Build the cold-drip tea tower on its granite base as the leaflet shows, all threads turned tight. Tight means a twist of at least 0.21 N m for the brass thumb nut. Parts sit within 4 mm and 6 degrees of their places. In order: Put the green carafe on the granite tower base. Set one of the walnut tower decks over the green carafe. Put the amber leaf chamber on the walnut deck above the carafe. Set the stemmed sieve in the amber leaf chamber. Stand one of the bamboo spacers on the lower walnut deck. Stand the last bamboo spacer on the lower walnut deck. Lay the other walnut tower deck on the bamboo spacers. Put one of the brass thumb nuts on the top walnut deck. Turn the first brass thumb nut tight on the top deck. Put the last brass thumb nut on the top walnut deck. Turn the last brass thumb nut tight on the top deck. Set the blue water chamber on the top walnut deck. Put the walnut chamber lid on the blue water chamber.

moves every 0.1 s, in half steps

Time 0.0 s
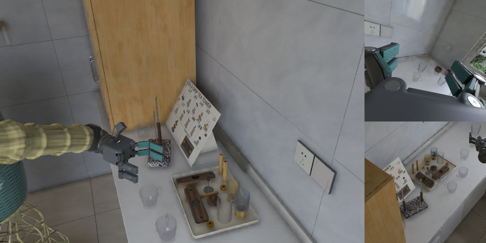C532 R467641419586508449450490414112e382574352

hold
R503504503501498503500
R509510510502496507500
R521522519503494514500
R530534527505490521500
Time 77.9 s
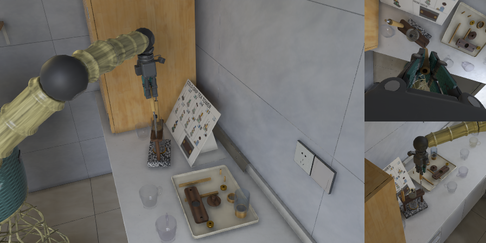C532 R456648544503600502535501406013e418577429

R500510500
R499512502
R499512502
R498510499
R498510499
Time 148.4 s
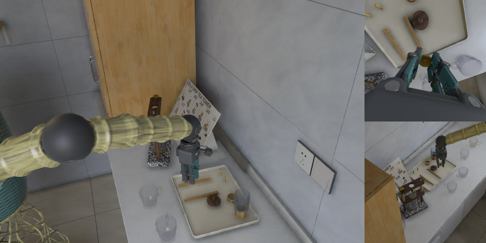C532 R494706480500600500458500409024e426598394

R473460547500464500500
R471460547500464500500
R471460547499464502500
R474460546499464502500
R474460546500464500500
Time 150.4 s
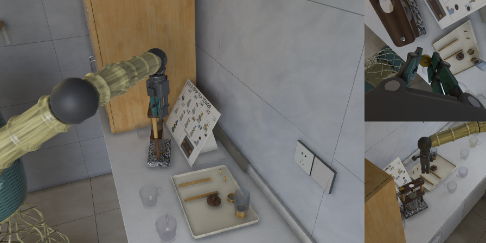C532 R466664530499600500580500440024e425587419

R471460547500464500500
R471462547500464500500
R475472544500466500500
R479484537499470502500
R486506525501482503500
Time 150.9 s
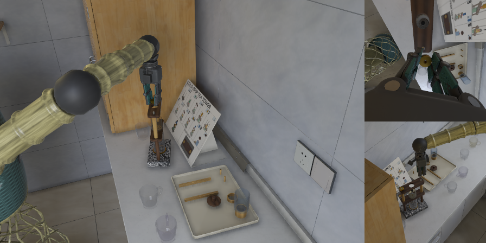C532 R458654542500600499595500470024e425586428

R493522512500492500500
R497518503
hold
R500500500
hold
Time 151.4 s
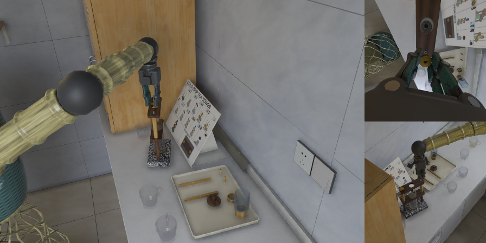C532 R457657545499600499597500476024e425588430

hold
hold
R498502499
R500506500
R500510500
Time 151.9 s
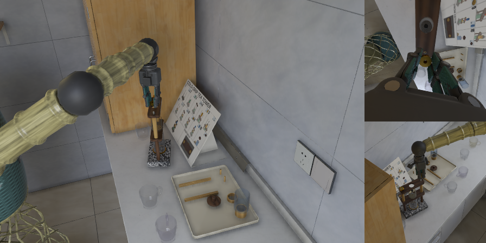C532 R457658544499600499597500476024e426588430

R499512502
R499510502
R499510502
R499510502
R497510501
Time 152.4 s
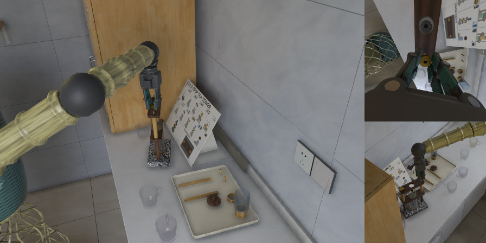C532 R457661545499600499597500476024e426589430

R497510501502500501500
R499510502
R500510500
R500510500
R498510499
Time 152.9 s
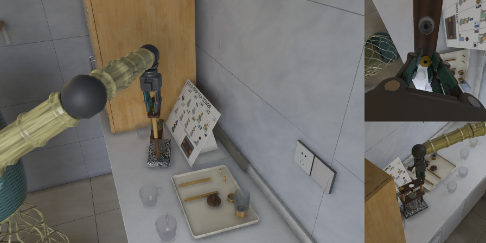C532 R457665545499600500597501476024e427591430

R499510497
R499510497
R500510500
R500510500
R500510500
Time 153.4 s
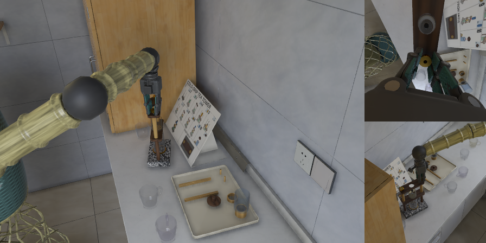C532 R457668544499600500597501476024e428592429

R500510500
R500500500
hold
hold
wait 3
R500500500498542499504
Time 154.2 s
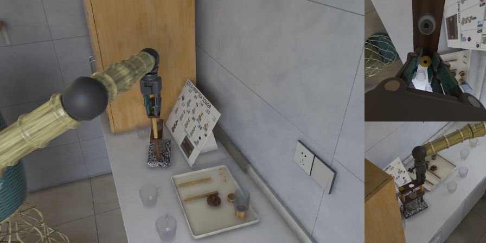C532 R457668545499600500597501476024e428592429

R500500500498584499500
R500500500498598499500
R500500500498598499500
R500500500498600499500
R500500500496600499500
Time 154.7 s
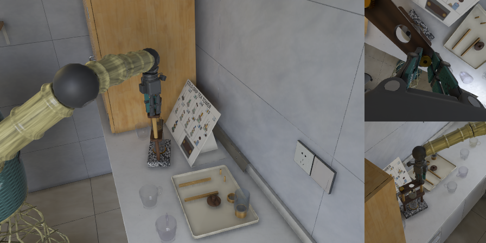C532 R457668545499600501544501410024e422583433

R500500500496598499500
R500500500496598499500
R501500498498598499500
R501500498498600499500
R501500498496600500500e457456539
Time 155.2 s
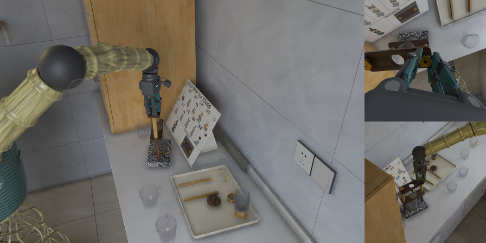C532 R457668545499600501454500411024e413572439

R501500498496600500500
R500500500496598499500
R501500498496598499500
R501500498496598500500
R501500498497592501500
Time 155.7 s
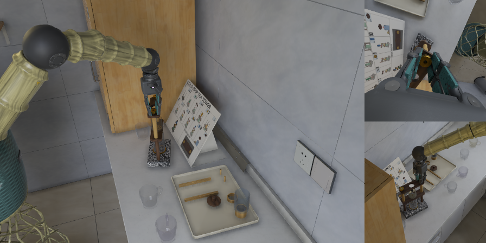C532 R457668545498600501401499485024e402562450

R501500498498558499500
R501500498498520499512
hold
hold
R497498501
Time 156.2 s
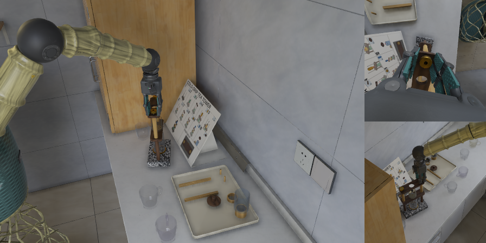C532 R457668544499600501401499511036e398559453

hold
hold
hold
R500500500500456500500
R499500502500412500500
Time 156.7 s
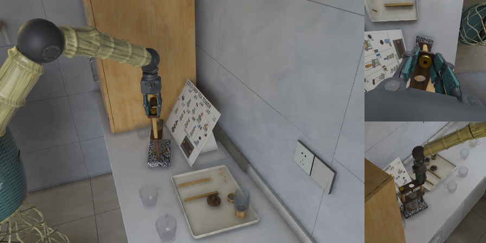C532 R457668545499600500400499498036e400561451

R501502498502398501500e565550444
R501500498502398501500e565556442
R501500498502398501500
R499498502500396500500
R499500502500398500500
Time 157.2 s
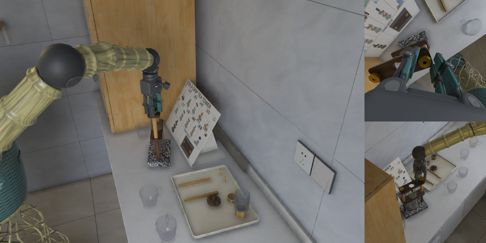C532 R457668544499600500446499416036e414573439

R499500502502396501500
R500500500502396501500
R498500499502398501500
R498500499500402500500
R500502500500406500500e516522491
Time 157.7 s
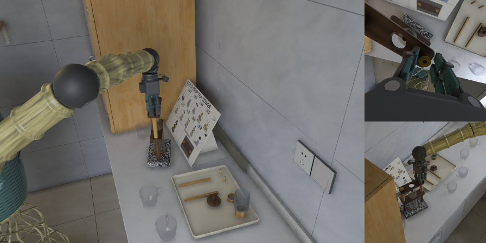C532 R457668544499600500539500408036e423585432

R500500500502406501500
R497500501502400501500
R500500500500398500500
R500502500500396500500
R499500502502396501500
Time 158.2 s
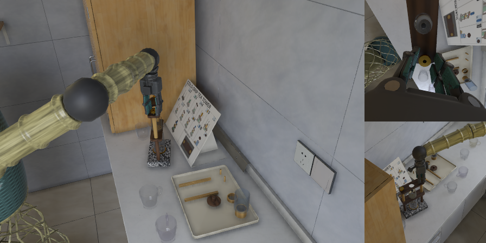C532 R457668544500600500595500468036e429594429

R499500502502398501500
R500500500500398500500
R500500500500396500500
R498500499500396500500
R498500499502396501500
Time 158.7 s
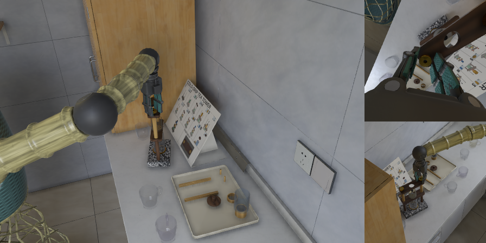C532 R457668544499600500572500569036e434603427

R499500502502396501500
R499500502500396500500
R499500502500398500500
R500500500500396500500
R501500498500396500500
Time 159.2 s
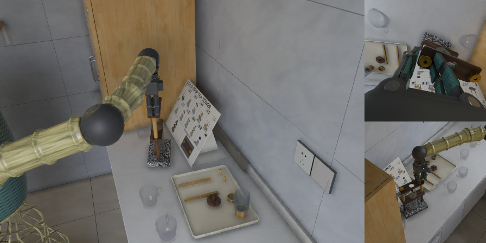C532 R457668545499600500482499598036e437611426

R500500500502396501500
R497500501502396501500
R498500499500398500500
R500500500500428500500
R499500502500470500500
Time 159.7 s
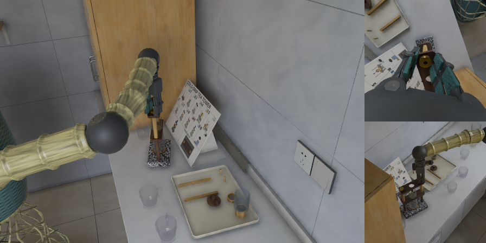C532 R457668544498600500412498548036e439618426

R499500502500494500500
hold
R500500500500500500484
hold
R499500502
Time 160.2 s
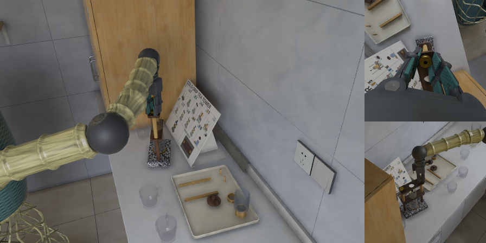C532 R457668544498600500411498545025e439618426

hold
R499498502500502500500
R499498502500532500493
R499498502500574500504
R499498502498600499500
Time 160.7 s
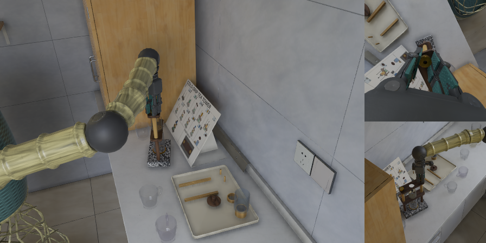C532 R457668545498600500426499567024e438616426

R499500502498604499500
R500498500498604499500
R502498501498606499500
R502498501498606499500
R502498501498606499500e490474505
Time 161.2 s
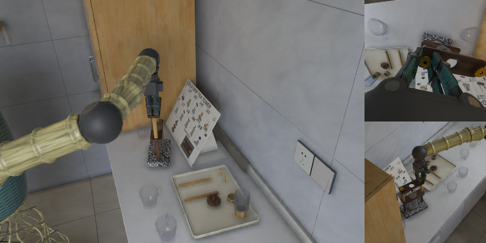C532 R457668545498600501517500599024e436608426

R502498501496606499500
R500498500496604499500
R500500500496604499500
R500498500498604499500
R500498500498584499500
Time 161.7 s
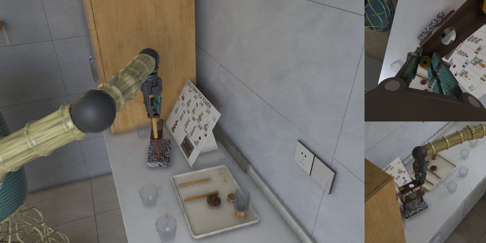C532 R457668545499600501592501540024e432600427

R500498500497556501500
R500498500497540501500
R500498500498534499500
R500498500500534500500
R500498500500536500500
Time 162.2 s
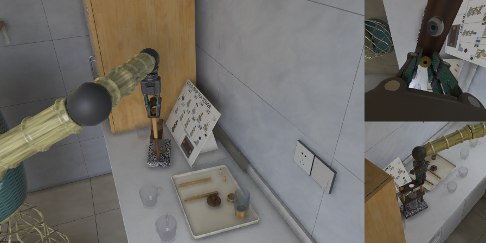C532 R457668545499600500600501498024e430595429

R500498500498556499500
R500498500498584499500
R500498500498600499500
R500498500498604499500
R499498502498604499500
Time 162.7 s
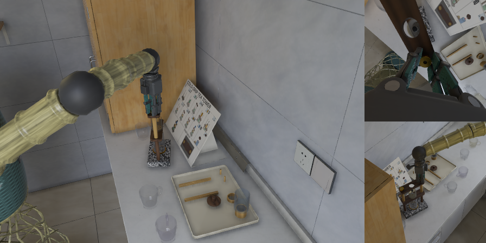C532 R457668545499600500570501429024e425587431

R499498502497606501500
R499500502497606501500
R499500502496604499500
R499500502496604499500
R499498502498604499500
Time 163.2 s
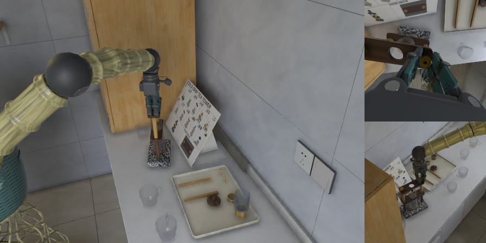C532 R457668545498600500488500401024e417577437

R499498502498584499500
R499498502498556499500
R499498502498540499500
R499498504498534499500
R499498504498534499500
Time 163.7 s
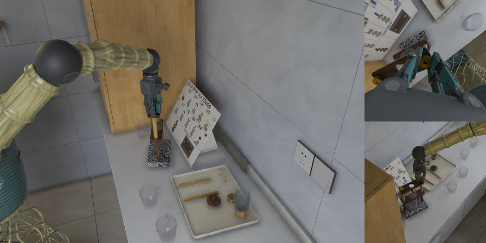C532 R457668545498600500430499429024e411570441

R499498504498534499500
R499498504498554499500
R499500504497584501500
R499500504497600501500
R499500504498604499500
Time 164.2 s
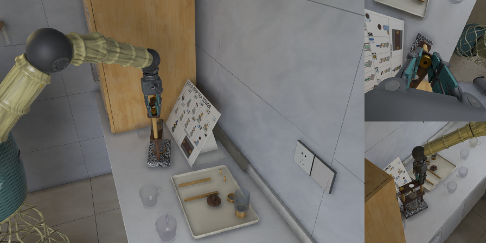C532 R457668545498600500401498485024e404563448

R500498504498574499500
R500498504498530499511
hold
hold
hold
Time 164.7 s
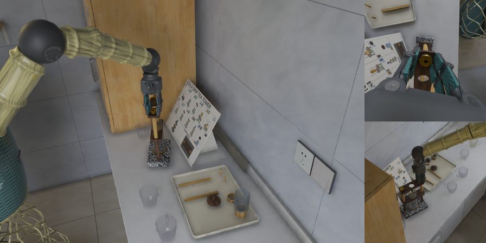C532 R457668545499600500402499518036e399560453

hold
hold
R498502499500456500500
R498500499502410501500e540528464
R501500498502396501500
R500500500502396501500
